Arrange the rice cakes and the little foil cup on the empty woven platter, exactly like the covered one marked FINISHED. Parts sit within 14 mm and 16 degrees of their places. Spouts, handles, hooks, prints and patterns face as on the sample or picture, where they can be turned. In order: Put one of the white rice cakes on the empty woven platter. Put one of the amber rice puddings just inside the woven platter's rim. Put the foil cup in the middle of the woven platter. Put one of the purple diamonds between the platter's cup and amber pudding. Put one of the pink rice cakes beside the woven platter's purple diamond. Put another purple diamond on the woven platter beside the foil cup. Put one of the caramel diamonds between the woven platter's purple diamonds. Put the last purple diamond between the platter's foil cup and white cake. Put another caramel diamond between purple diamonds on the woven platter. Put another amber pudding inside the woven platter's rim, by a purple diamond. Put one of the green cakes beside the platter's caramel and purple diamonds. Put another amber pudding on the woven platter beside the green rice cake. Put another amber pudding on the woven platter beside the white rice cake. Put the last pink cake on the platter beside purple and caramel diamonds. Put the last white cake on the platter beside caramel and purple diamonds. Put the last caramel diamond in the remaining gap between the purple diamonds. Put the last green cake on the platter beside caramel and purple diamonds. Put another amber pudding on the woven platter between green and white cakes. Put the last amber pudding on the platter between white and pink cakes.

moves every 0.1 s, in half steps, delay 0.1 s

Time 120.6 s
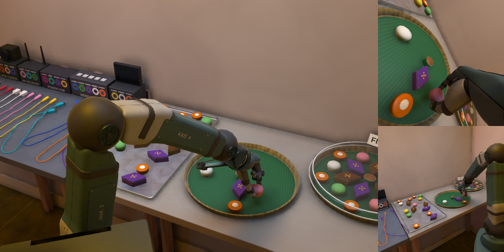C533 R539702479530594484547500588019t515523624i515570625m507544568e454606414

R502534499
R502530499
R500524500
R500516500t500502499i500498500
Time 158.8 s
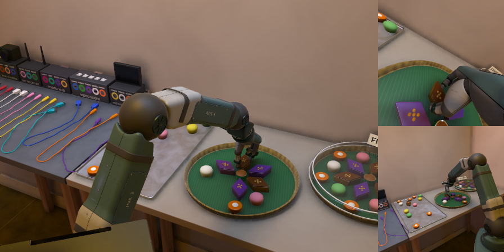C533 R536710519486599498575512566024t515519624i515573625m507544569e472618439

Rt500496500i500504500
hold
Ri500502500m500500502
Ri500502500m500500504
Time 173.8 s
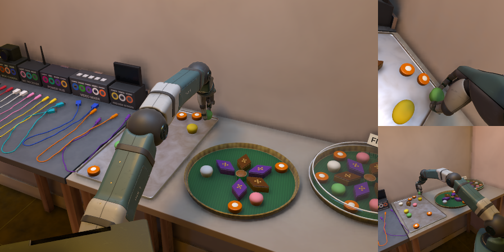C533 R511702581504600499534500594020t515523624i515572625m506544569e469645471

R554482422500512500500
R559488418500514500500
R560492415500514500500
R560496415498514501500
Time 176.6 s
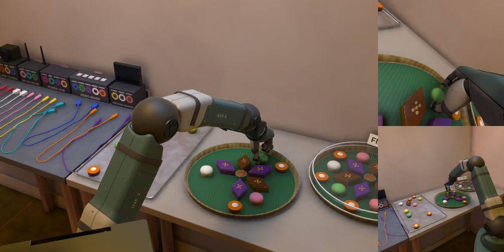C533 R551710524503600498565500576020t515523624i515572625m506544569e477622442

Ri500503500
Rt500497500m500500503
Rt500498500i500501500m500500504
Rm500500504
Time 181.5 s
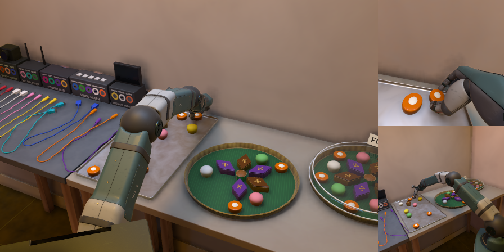C533 R502711593478589540573488567019t515523624i515571625m507544572e466643471

R500462500
R502452495
R516454475500504500500
R533462451500508500500
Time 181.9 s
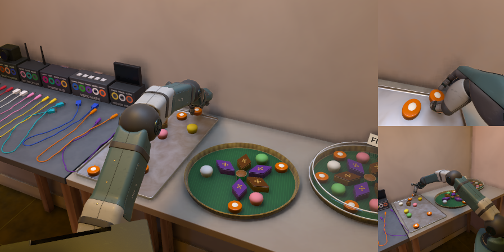C533 R503704593479589540573487567018t515524624i515570625m507544569e465641470

R550472428500510500500
R559482412500512500500
R562490404498514501500
R564494403498516501500
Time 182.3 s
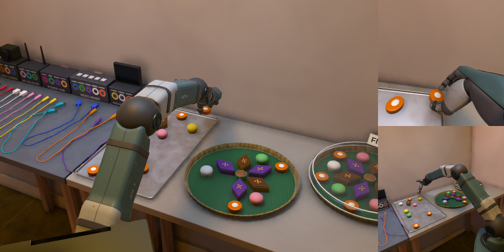C533 R511698580481589542577487562018t515524624i515570625m507544569e466631460

R566498402498516501500
R566500402500516500500
R566504402500516500500
R564508403498518501500
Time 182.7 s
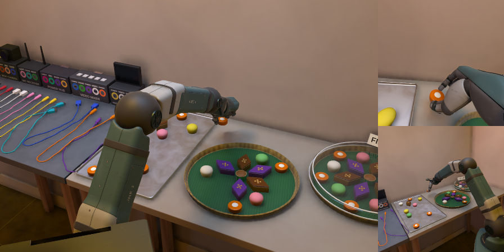C533 R524697560486589544584487553018t515524624i515570625m507544569e468622449

R562512408498516501500
R557516419498516501500
R543520439500512500500
R529522459499508498500
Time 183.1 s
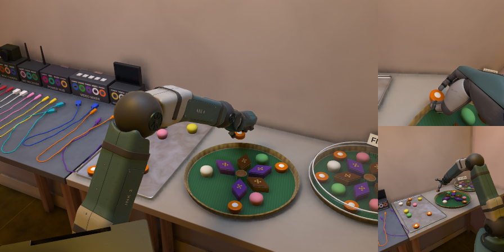C533 R538700540491589545590488541018t515524624i515570625m507544569e470617440

R516516479
hold
hold
hold
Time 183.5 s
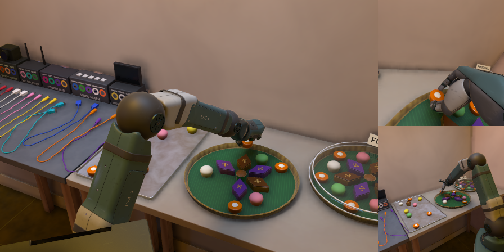C533 R540703536493589545591487539017t515524624i515570625m507544569e470617439

R499514498
R499528498
R499534498
R500528500
R500522500
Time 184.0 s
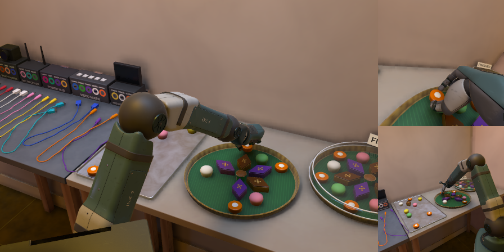C533 R540707536493589545591487539017t515524624i515570625m507544569e471619440

R500516500t500502500i501498500
R500508500t500501500i500499500
Rt500499500i500501500
Rt500497500i500503500
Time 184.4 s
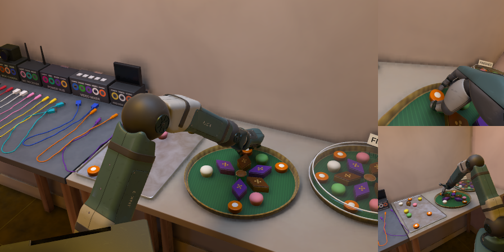C533 R540711536493589545591487539018t515524624i515570625m507544569e472620442

R500502500t500495500i500505500
hold
Rt500496500m500500502
Rt500497500i500501500m500500503
hold
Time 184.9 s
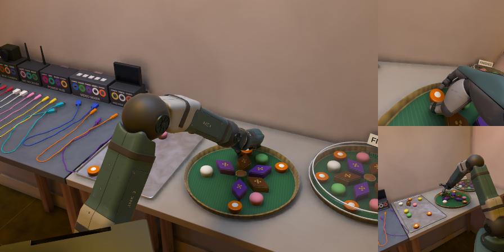C533 R540711536493589545591487539025t515519624i515575625m507544569e473620442

hold
hold
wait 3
R500488500
R500476500
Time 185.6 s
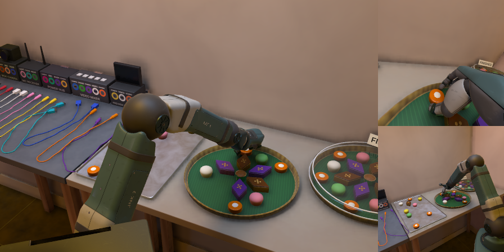C533 R540711536493589545591487539027t515518624i515576625m507544572e473620442

R500464500m500500501
R497458503t500498500i500502500m500500502
R485460516494492500500i500503500
R470466535489484498500
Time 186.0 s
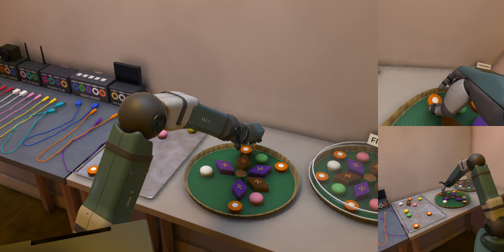C533 R540703536493589544591488540028t515517624i515577625m507544573e470617439

R458476552485478495500m500500501
R451484561483472494500
R445488564482470492500
R444490566484470491500
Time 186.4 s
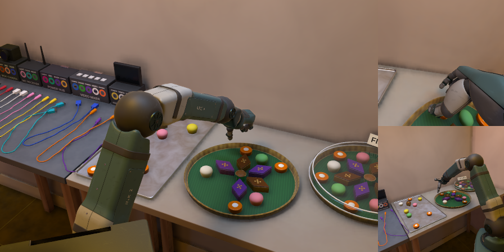C533 R533699545490593534584490553030t515516624i515578625m507544574e469619443

R442492567486470490500
R440496568486470490500
R440498568486470490500
R440498568486470490500
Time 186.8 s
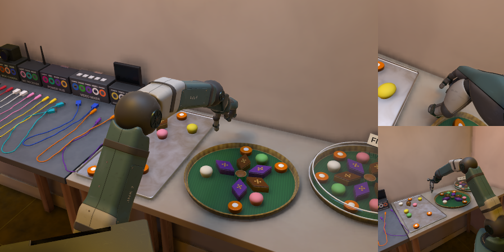C533 R521698558490597521570492571030t515516624i515578625m507544574e468623450

R438498568488470490500
R438500568489470489500
R436502569489470489500
R436504569489468489500
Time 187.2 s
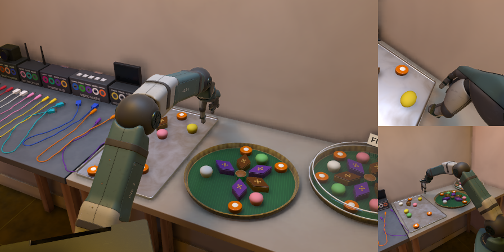C533 R510697571494599510552495585030t515516624i515578625m507544574e466630460

R436506569491468488500
R436510569493470488500
R439512566493470488500
R443514560494472489500
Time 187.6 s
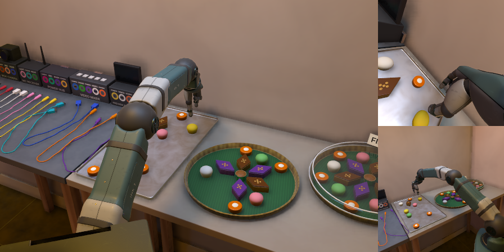C533 R497699585501600502531498595030t515516624i515578625m507544574e463642471

R455518545497480493500
R471520530498486494500
R484512515
hold
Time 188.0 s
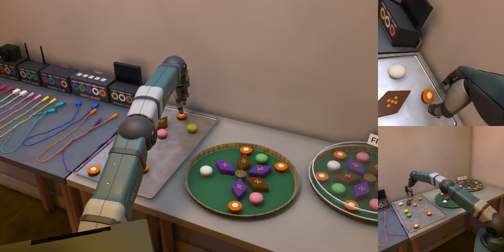C533 R489702594507600499516500599030t515516624i515578625m507544574e461657480

hold
hold
hold
hold
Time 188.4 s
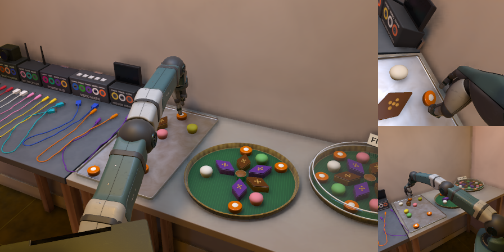C533 R488703595508600498515500599030t515516624i515578625m507544574e461659481

R501512502
R501528502
R501536502
R500532500502500499500t500505500i500495500
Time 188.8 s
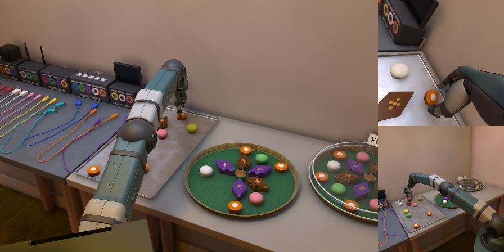C533 R488707595508600498515500599030t515516624i515578625m507544574e461659481

R500524500
R500514500t500505500i500495500
R500508500t500504500i500496500
Rt500504500i500496500
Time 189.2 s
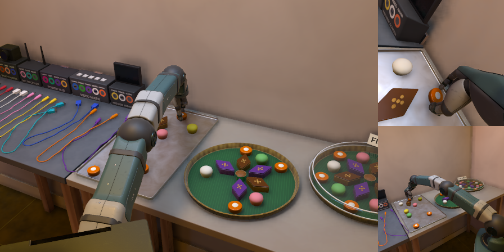C533 R488711595508600499515500599023t515521624i515573625m507544574e461658481

Rt500504500i500496500
Rt500502500i500498500
Rt500503499i500497499m500500498
Rt500505499i501495499m500500497
R500498500m500500497
R500490500m500500497
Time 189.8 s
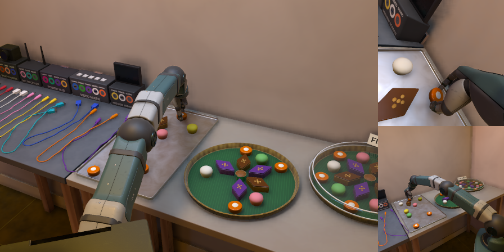C533 R488711595508600499515500599019t515523624i515571625m507544572e461658481

R500478500m500500497
R499464498
R500454496
R508454476500502500500
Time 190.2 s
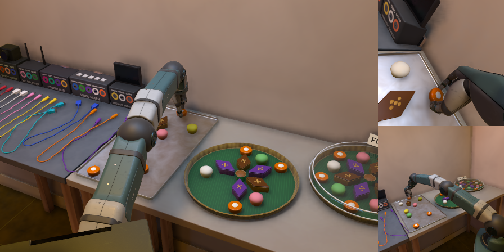C533 R488706595508600499515499599019t515523624i515571625m507544569e461658481

R517462453500504500500
R522470428500506500500
R524482412498508501500
R530488403498508501500
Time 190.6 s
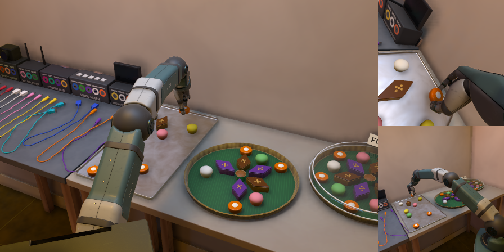C533 R492699582508600499519499598018t515524624i516570625m507544568e461638469

R531492401498510501500
R529496401500510500500
R529500401498510501500
R531502401498510501500
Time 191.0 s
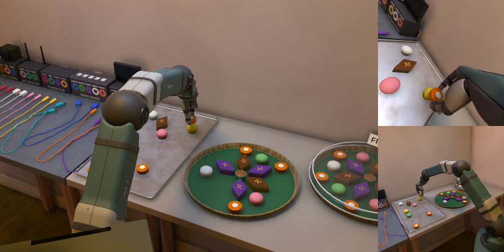C533 R497697564508600499525499597018t515524624i516570625m507544568e460625457

R532504403498510501500
R532506403498512501500
R532508404498512501500
R530512410498512501500
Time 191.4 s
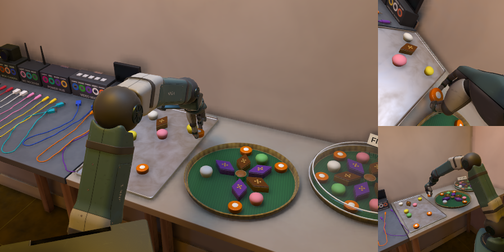C533 R503698544507600498533499594018t515524624i516570625m507544568e459616443

R526516417498510501500
R522520438498508501500
R515520460500506500500
R508514482t502503500i500497500
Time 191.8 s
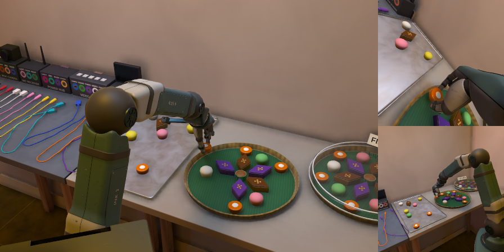C533 R507702529507600497539500592018t515524624i516570625m507544568e457611433

R504504494
R504500499
R502500499t500504499i500496499
R500502500
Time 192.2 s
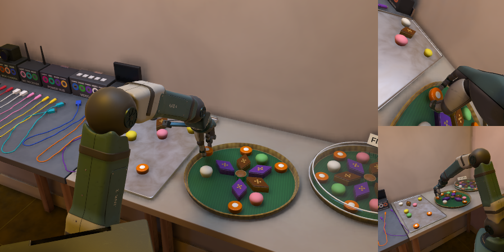C533 R508703528507600497540499592018t517524625i515570625m507544568e457611432

R501514497
R503528497
R503532497500500500500
R500530500
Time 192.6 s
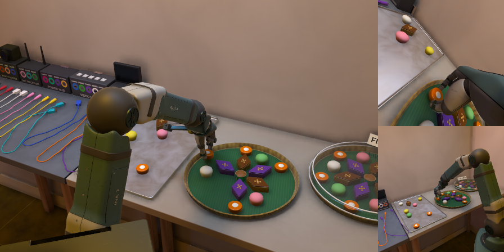C533 R508707527507600497540500592017t516524624i515569625m507544568e458611433

R500522500
R500516500
Rt500501500i500499500
R500504500t500499500i500501500
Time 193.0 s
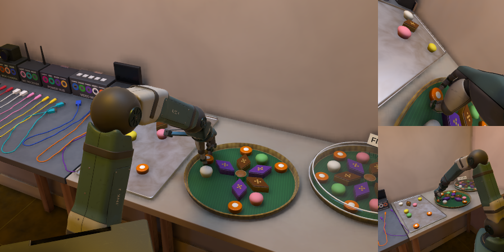C533 R508711527507600497540500592017t516524624i515569625m507544568e459612435

Rt500497500i500503500
Rt500495500i500505500
R500500500t500494500i500506500m500500503
Rt499496500i500504500m500500504
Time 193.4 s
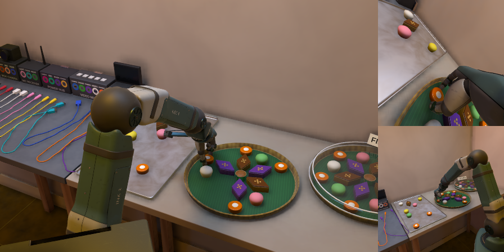C533 R508711527507600497540500592023t516521624i515574625m507544568e459612436

Rm500500504
Rm500500503
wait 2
R500488500
R500474500
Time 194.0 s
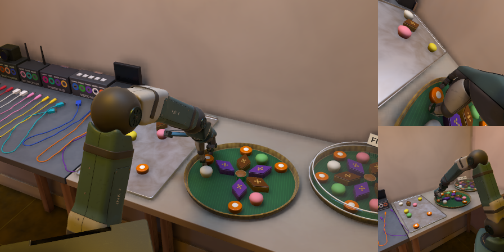C533 R508711527507600497540500592027t515518624i515576625m507543574e459612435

R500460500
R497454503t500498500i500502500
R483456517501500504500
R465462537503500507500t500498500
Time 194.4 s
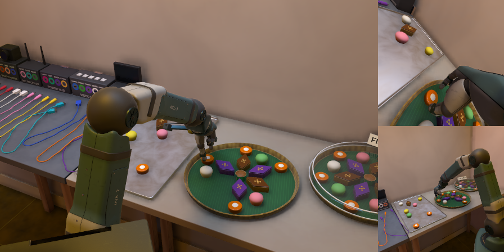C533 R508704527507600497540500592028t515517624i515577625m507543574e457611433

R445472557504500509500
R431482571504500511500
R424492576505500513500
R422496576507500512500
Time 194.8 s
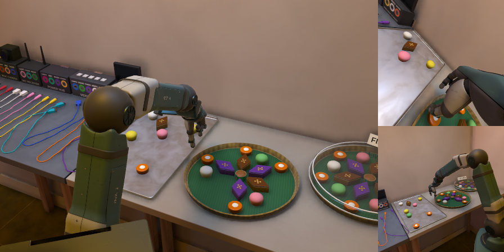C533 R496698540500600500540500592030t515516624i515578625m507543574e455612438

R422502576507500512500
R422506576507502512500
R427512573505502513500
R435516565506502511500
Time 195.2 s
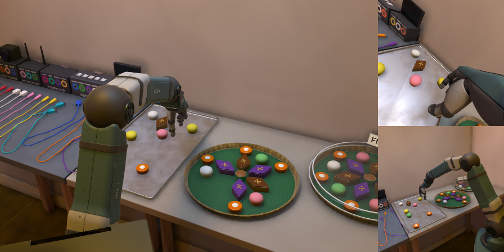C533 R483698554492600504540500591030t515515624i515578625m507543574e454616445

R450522549505502509500
R467524532505502507500
R482516515
hold
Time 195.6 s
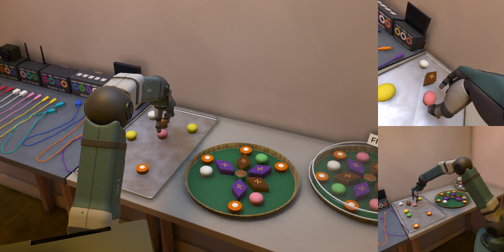C533 R472702564486599506542500591030t515515624i515578625m507543574e452620452

hold
hold
R500514500
R500526500
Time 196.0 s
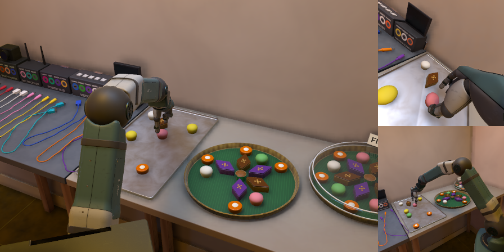C533 R471703565485599507542500591030t515515624i515578625m507543574e452620453

R500532500
R499528498t500505500i500495500
R501522497
R502514499t500505500i500495500
